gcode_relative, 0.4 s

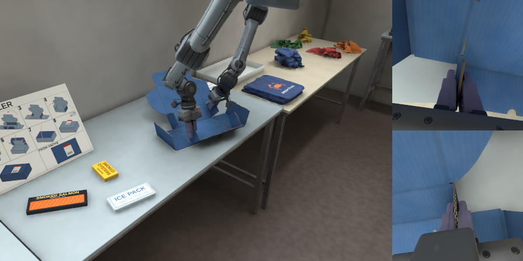R 293 -209 60, 44 -24 -87, -46 -89 0, 7. L 266 84 54, -23 12 -97, -45 -89 0, 12. Base. Camera -240 1241 818, 34 -79 -51, -91 -42 5

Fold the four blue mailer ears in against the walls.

T1 G91 G1 X0.0 Y0.0 Z0.0 A0.0 B0.0 C0.0 S6.4
T2 G91 G1 X7.7 Y-3.3 Z2.1 A-0.2 B-0.4 C0.3 S44.5
